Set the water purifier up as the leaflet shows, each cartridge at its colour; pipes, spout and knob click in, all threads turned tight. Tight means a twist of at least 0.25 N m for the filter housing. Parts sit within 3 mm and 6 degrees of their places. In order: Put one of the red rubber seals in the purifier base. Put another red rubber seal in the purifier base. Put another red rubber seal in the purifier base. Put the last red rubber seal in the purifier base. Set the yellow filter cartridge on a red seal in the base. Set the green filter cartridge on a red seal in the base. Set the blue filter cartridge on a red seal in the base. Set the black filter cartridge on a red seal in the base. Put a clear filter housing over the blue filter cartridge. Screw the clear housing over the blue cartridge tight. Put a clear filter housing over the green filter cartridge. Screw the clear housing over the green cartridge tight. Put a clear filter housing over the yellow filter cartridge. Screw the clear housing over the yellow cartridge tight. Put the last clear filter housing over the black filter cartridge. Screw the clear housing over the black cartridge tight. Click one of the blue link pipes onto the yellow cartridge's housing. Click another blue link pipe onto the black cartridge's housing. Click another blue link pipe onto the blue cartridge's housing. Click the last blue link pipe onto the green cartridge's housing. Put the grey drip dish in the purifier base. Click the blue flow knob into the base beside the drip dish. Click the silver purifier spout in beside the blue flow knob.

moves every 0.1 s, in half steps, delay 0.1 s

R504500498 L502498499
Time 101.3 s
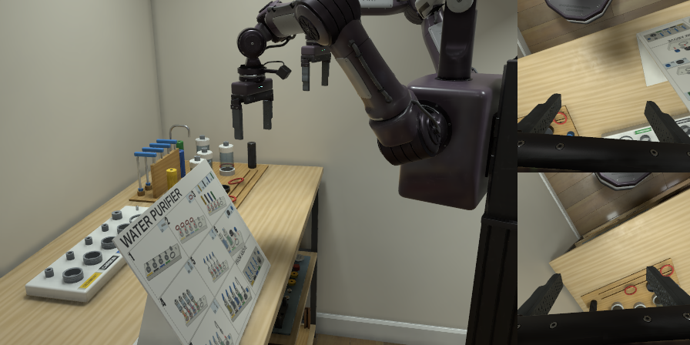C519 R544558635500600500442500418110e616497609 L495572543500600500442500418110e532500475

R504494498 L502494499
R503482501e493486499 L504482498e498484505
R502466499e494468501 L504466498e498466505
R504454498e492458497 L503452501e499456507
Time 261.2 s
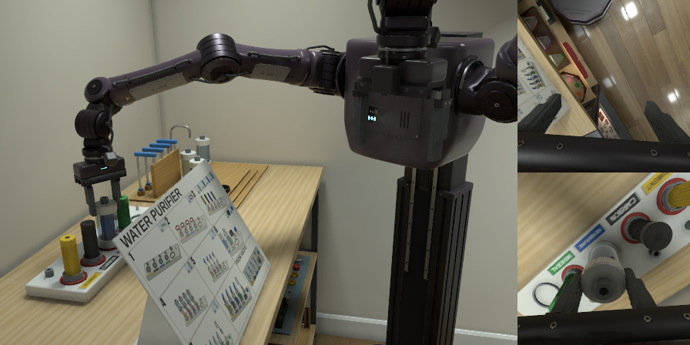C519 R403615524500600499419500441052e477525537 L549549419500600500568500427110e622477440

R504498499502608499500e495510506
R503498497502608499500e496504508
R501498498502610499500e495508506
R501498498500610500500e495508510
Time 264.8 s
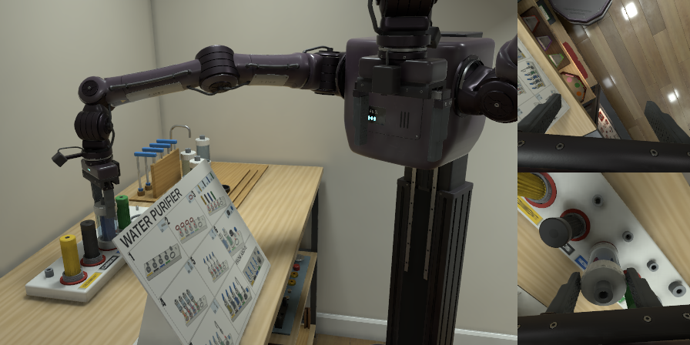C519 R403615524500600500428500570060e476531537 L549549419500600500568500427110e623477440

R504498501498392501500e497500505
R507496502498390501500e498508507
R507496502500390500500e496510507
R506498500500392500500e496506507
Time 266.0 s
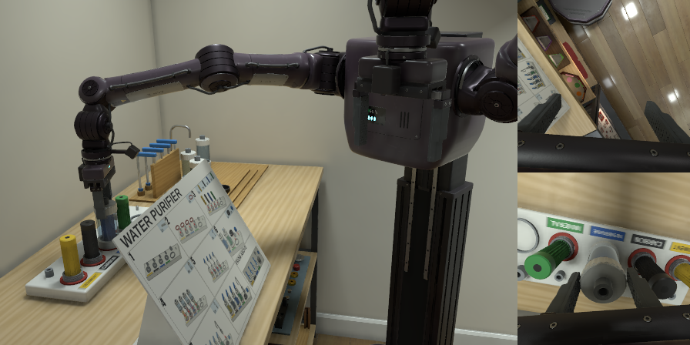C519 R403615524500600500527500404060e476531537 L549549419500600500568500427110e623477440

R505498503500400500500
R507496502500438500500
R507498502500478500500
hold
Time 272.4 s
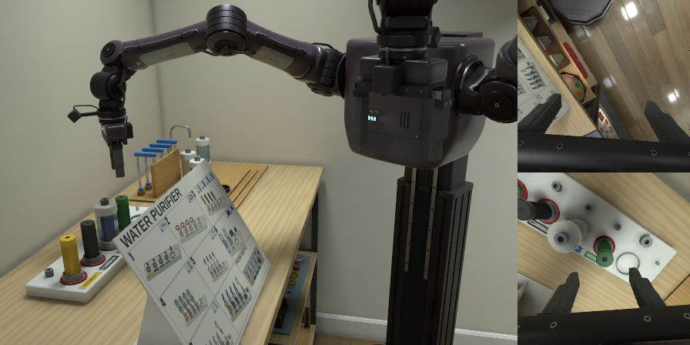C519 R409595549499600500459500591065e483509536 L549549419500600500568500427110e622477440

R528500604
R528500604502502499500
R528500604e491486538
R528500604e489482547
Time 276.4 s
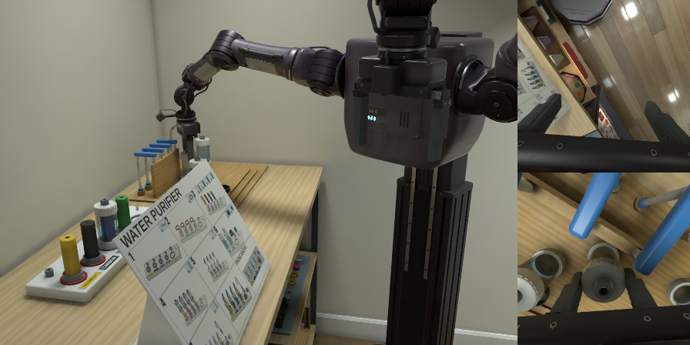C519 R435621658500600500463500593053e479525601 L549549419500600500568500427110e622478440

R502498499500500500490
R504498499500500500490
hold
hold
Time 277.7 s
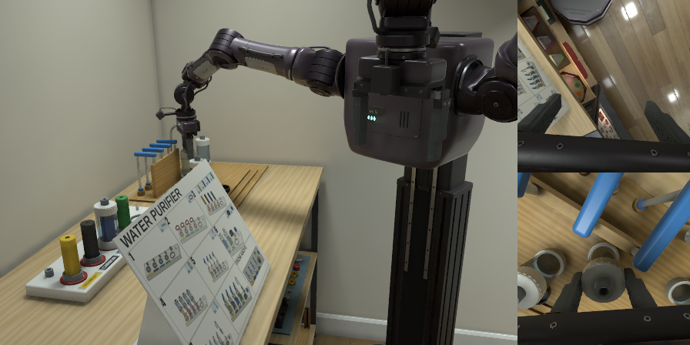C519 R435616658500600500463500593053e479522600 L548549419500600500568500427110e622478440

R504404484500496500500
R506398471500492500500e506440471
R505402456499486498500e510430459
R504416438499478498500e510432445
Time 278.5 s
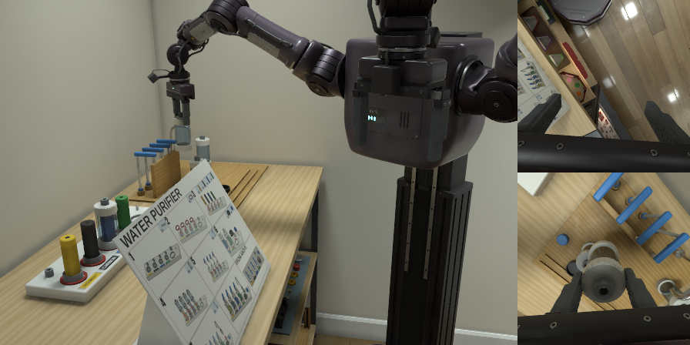C519 R435584632500600500437500578053e481498573 L549549419500600500568500427110e622477440

R492488394500464500500
R490490392498464501500e514486423
R486490393498464501500e520482437
R483490396500464500500e520488442
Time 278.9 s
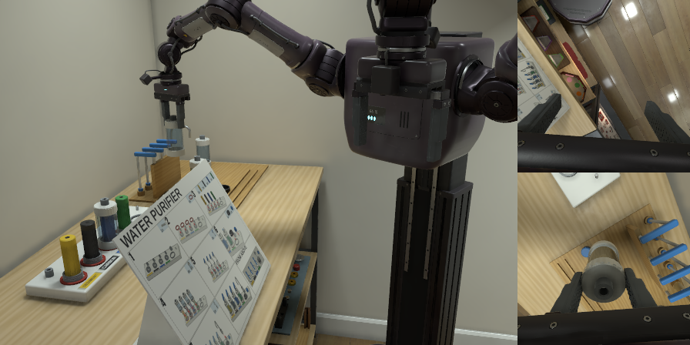C519 R432582608500600500418500557053e484495556 L548549419500600500568500427110e622477440

R481490397500464500500
R477490398500462500500
R473492398498462501500
R471492398498464501500e512498471
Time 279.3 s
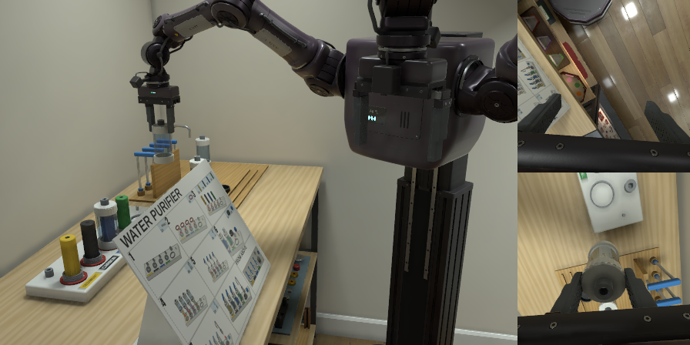C519 R427581588500600501406500535053e487495546 L549549419500600500568500427110e622477440

R469494401500464500500e513494481
R466494402500464500500e504502486
R461498401498464501500e495514489
R457504402498464501500e486522494
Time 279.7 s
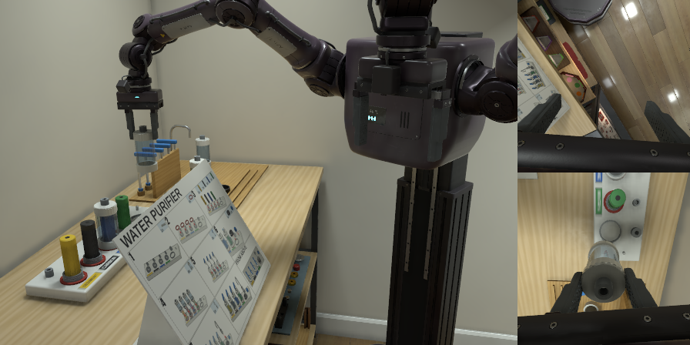C519 R418580563500600500400500504053e489495540 L549549419500600500568500427110e622477440

R457510409500466500500e479528500
R463518421500472500500
R471524440499478502500
R483526465499486502500
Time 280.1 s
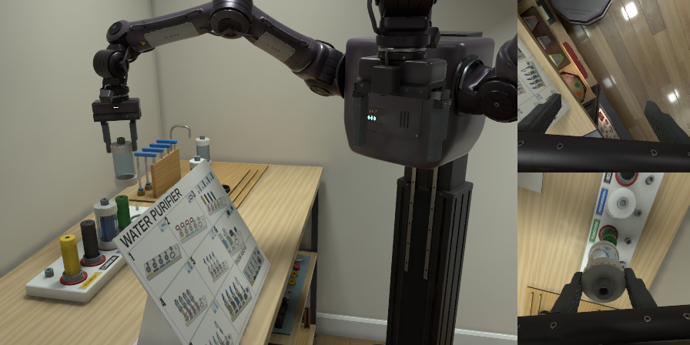C519 R409585546500600500402500482053e485502540 L548549419500600500568500427110e623477440

R495522485
R501512498500498500500
hold
hold
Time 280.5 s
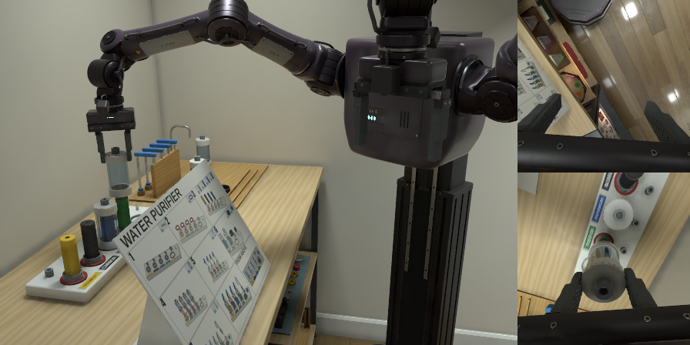C519 R408588544500600500402500479053e483504539 L549549419500600500568500427110e623477440

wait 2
R505516503
R503536503
R503552503
R502558501
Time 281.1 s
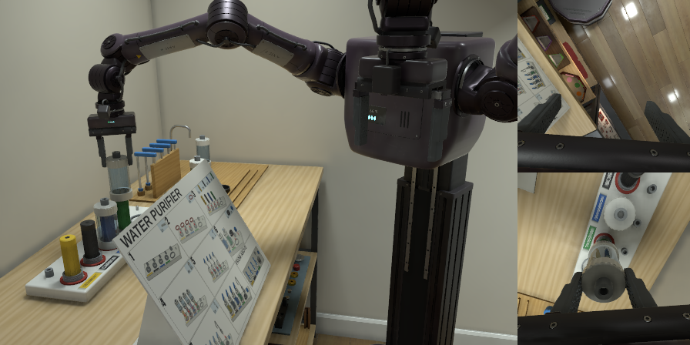C519 R408592544500600500402500479053e483506538 L549549419500600500568500427110e623477440

R504562501
R504560499
R504548499
R504534501
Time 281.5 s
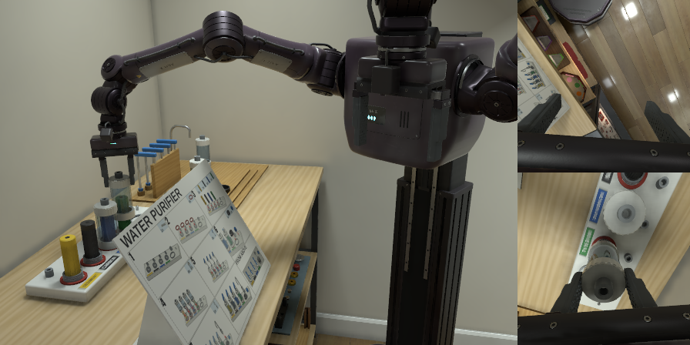C519 R408608544501600500402501479053e480515536 L548549419500600500568500427110e623477440

R502520501
R504510501
R504506501
R504504501
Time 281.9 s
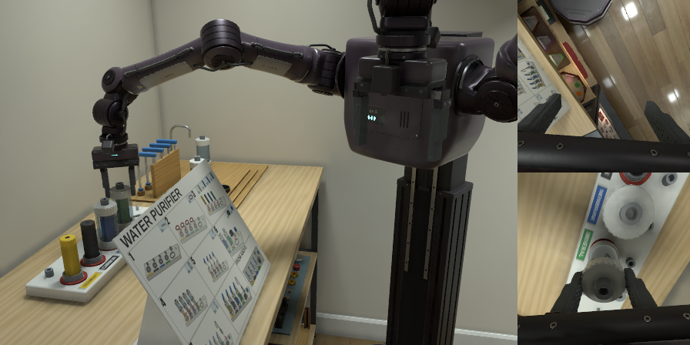C519 R408612544500600500402500479053e480517535 L548549419500600500568500427110e623477440

R502502501
hold
hold
hold
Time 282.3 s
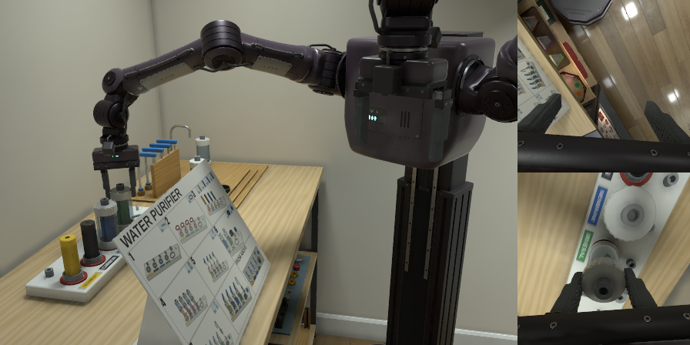C519 R408613544500600500402500479053e479518535 L549549419500600500568500427110e623477440

R503502503500544500500
R503502503500588500500e500478519
R501502504500604500500
R501502504501606502500e498488513
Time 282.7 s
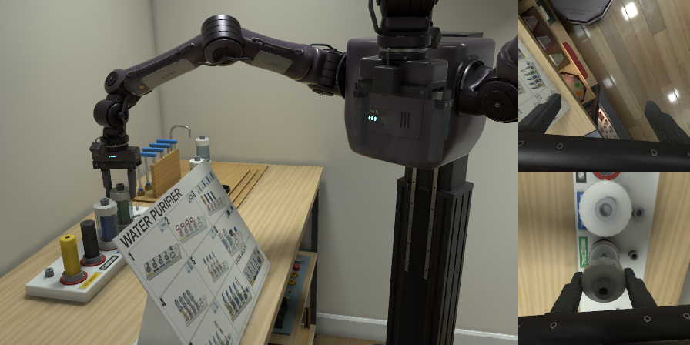C519 R408613544500600500405500530053e480513538 L549549418500600500568500427110e622478440

R501502502501606502500e497498505
R501502502501606502500e498506499
R501502504501606502500e498506499
R501502504501606502500e496506501
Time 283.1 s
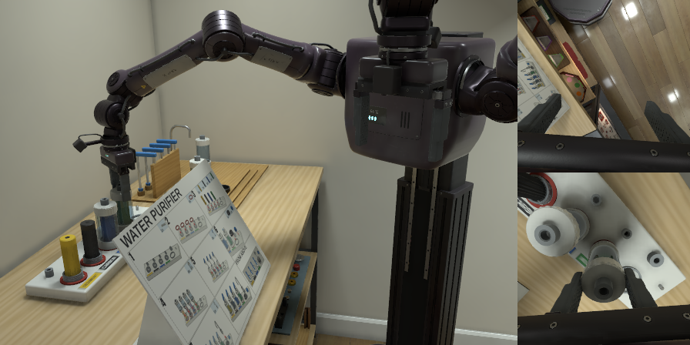C519 R408613544500600500447500585053e480513539 L549549419500600500568500427110e622477440

R499502504501606502500e496508501
R499502504502604499500e496510501
R499502504502604499500e497504503
R499502504502606501500e497502503
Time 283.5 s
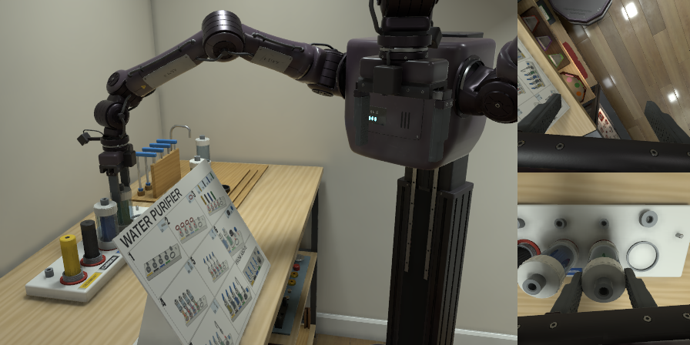C519 R408613544500600500532500595053e480512539 L549549418500600500568500427110e622477440

R500502506502606499500e498506501
R500502506502606499500e496510501
R500502506502606499500e497508503
R500502506502604499500e497506503
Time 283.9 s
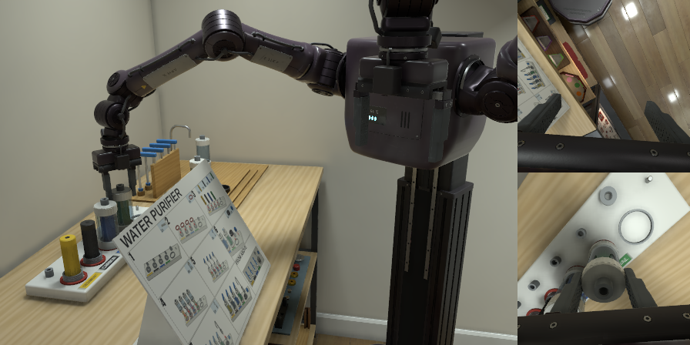C519 R408613543500600500586500552053e480512539 L549549418500600500568500427110e622477440

R502502506502606499500
R502502506502600499510
R502502506500560500508
R502502508500522500500
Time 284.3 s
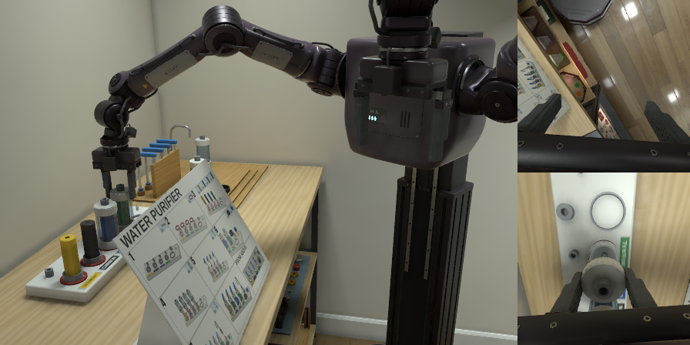C519 R408613544500600500598500479056e480509541 L549549418500600500568500427110e622477440

hold
hold
hold
hold
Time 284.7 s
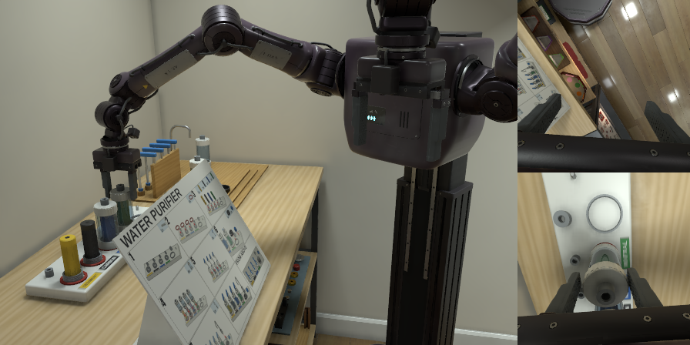C519 R408614545500600500597500477061e480509541 L548549419500600500568500427110e622477440

hold
hold
R502498499500454500500
R502498499500406500500
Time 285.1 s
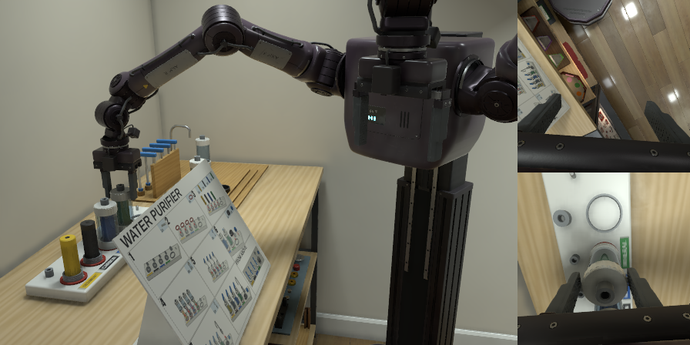C519 R408614544500600500598500482061e480509541 L549549419500600500568500427110e622477440

R504498499500392500500
R504498499500392500500
R504498501500392500500
R504498501500390500500
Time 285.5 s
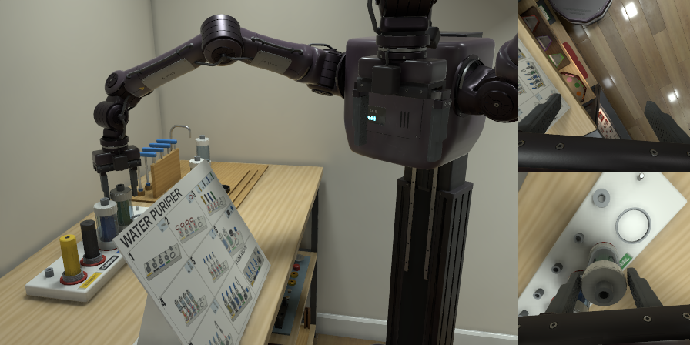C519 R408614544500600500580500559061e480515537 L548549419500600500568500427110e623477440

R502498501500390500500
R502498501500392500500
R504498499500392500500
R504498499500392500500
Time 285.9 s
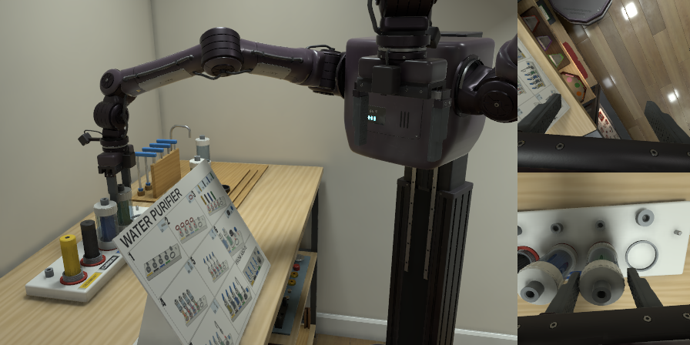C519 R408614544500600500499500600061e479523533 L548549419500600500568500427110e623477440

R504498501500392500500e496512501
R504498501500392500500e497500505
R502496501498392501500e497502505
R504498501498390501500e495504506
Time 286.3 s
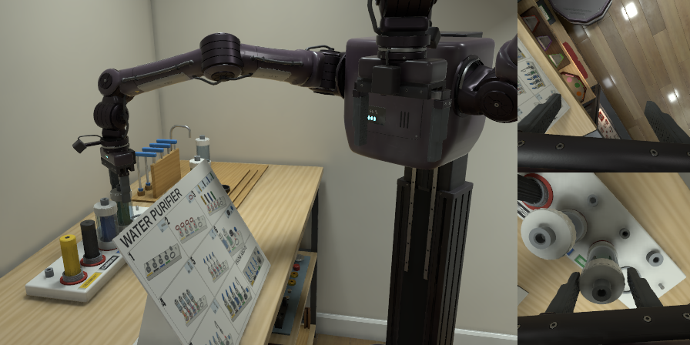C519 R408614544500600500433500574061e479524533 L549549419500600500568500427110e623477440

R502498501500390500500e497502505
R502498501500392500500e498500507
R504498501500392500500e497502505
R504498501500390500500e499502502
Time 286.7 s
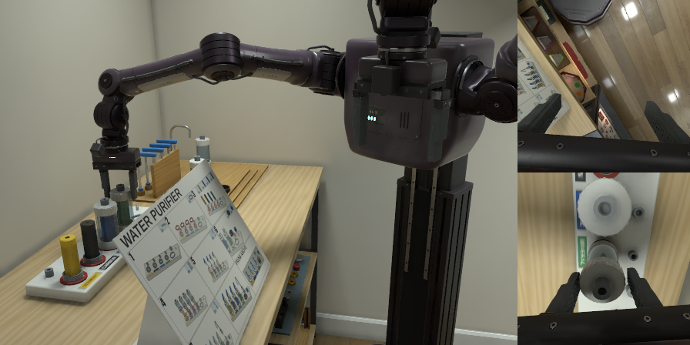C519 R408614544500600500401500489061e479524533 L549549419500600500568500427110e622478440

R504498499500390500500e495504506
R504498499500392500500e495506506
R502498501500392500500e499504502
R504498501500392500500e497506503
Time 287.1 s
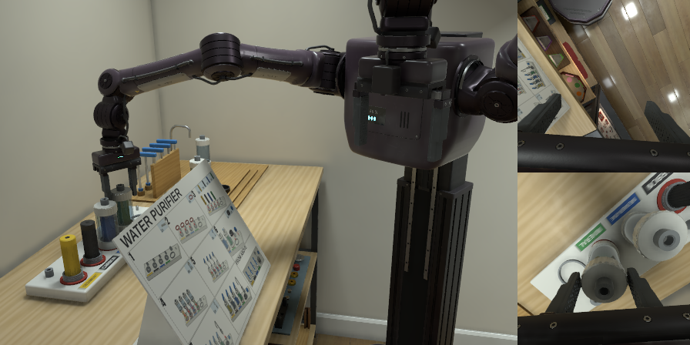C519 R408614544500600500441500419061e479524533 L549549419500600500568500427110e623477440

R504498501500392500500e495504506
R504498501500390500500e495506506
R502498501500390500500e499504502
R504498499500400500500e499502502
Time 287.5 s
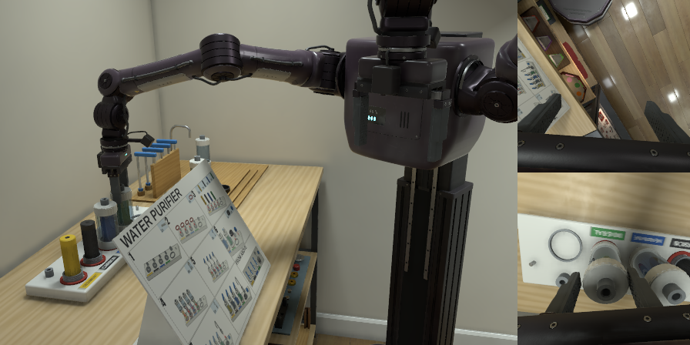C519 R408614544500600500521500402061e479524533 L549549419500600500568500427110e623477440

R504498499500438500500
R504498501500478500500
hold
R502498501500500500460
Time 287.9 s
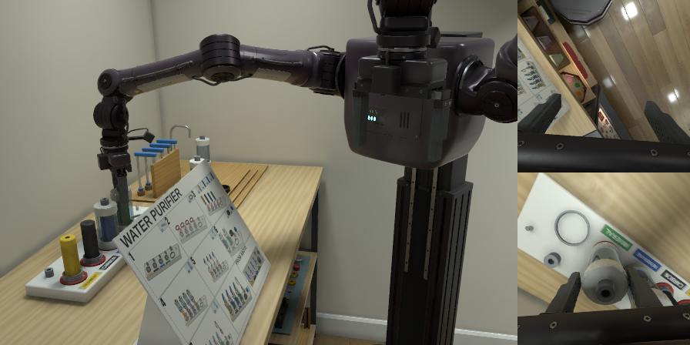C519 R408614544500600500547500412061e479524533 L549549419500600500568500427110e623477440

R502498501500500500460
R502498501500500500460
hold
R501496504501502502460
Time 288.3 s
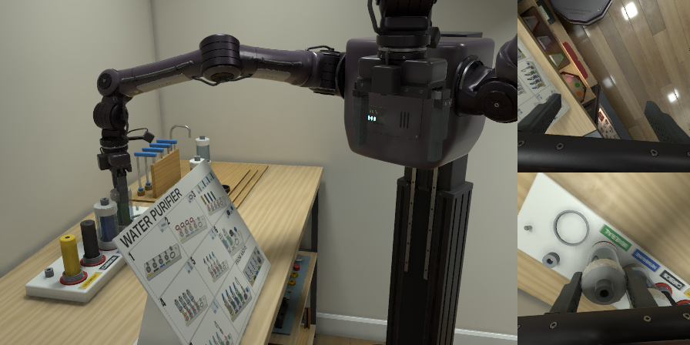C519 R408614544501600500547499412053e479524533 L549549419500600500568500427110e623477440

R501496504501502502490
R501496504501500502490
R501496504501500502490
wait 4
R501496504501548502500
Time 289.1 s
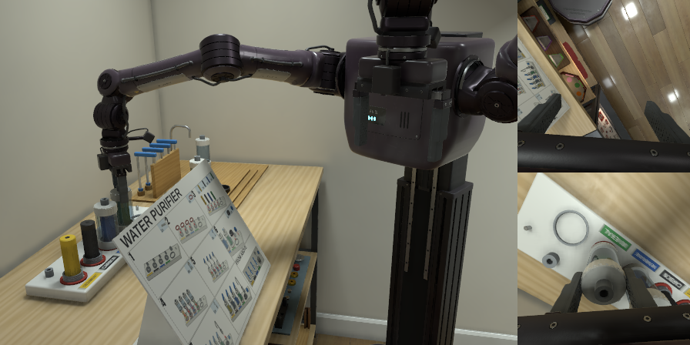C519 R408614544501600499547499412053e479524533 L549549419500600500568500427110e623477440

R501498504502594501500
R502498506502608501500e498474515
R502498506502610501500
R502498506502612499500
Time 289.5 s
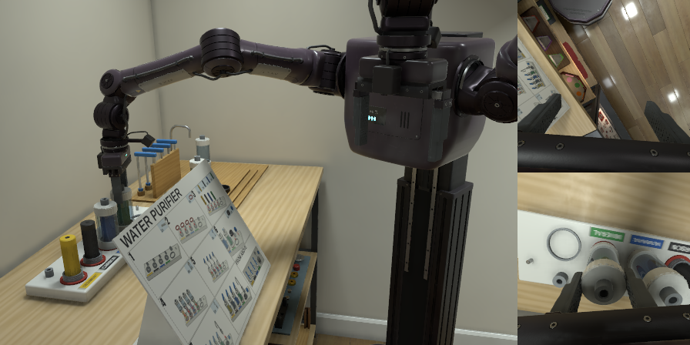C519 R408614544500600499494499400053e479520534 L549549419500600500568500427110e623477440

R502498506502612499500
R502498506502610499500
R502498506502610499500
R502498506502612499500e497494511
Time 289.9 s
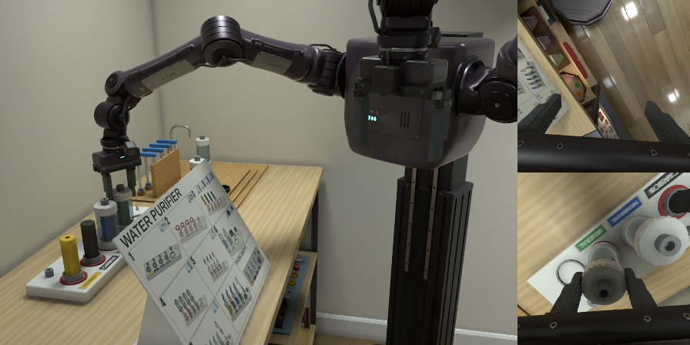C519 R408614544500600499416499445053e480513538 L549549418500600500568500427110e623477440

R502498506502612499500e495504506
R502498506502610499500e497506503
R502498506502610499500e495506504
R502498506499612498500e495510504
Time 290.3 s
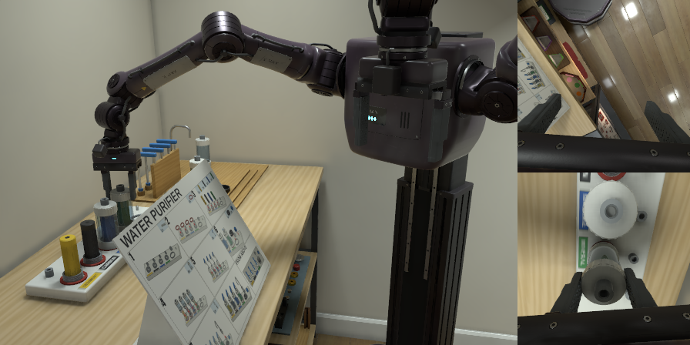C519 R408614544499600500403499526053e480513538 L549549418500600500568500427110e623477440

R502498506499612498500e497508503
R502498506499610498500e495508506
R502498506499610498500
R504498505499610498500e495502510
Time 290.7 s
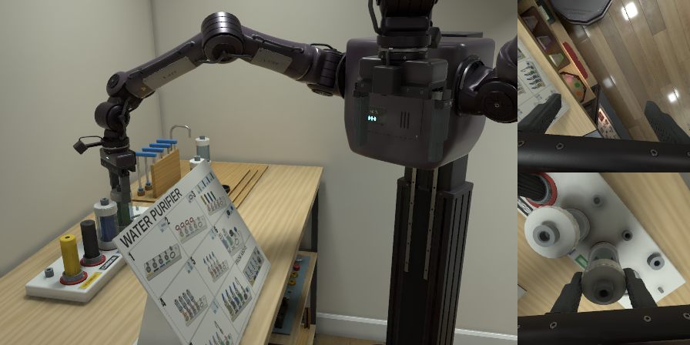C519 R408614544499600500454500589053e480513538 L549549418500600500568500427110e623477440

R502498506499612498500e495508506
R502498506500612500500e495508504
R501498504500610500500e495506506
R501498504500610500500e495506506
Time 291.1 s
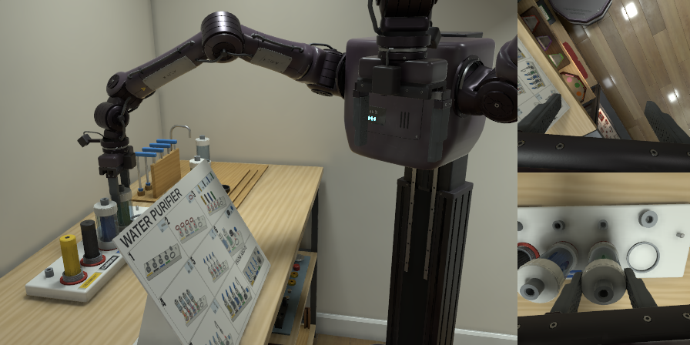C519 R408614544500600500536500593053e480513538 L549549418500600500568500427110e623477440

R502498506500610500500e497506503
R502498506500612500500e497506503
R502498506500612500500e496502507
R501498504500610500500e497498509
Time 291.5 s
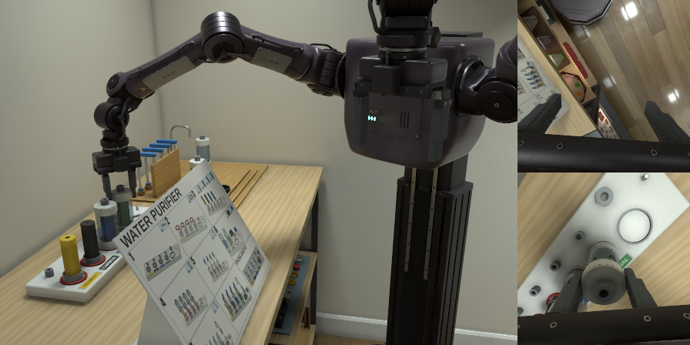C519 R408614544500600500593500536053e480513539 L549549418500600500568500427110e623477440

R501498504500604500510
R501496504500564500508
R501496504500524500500
hold
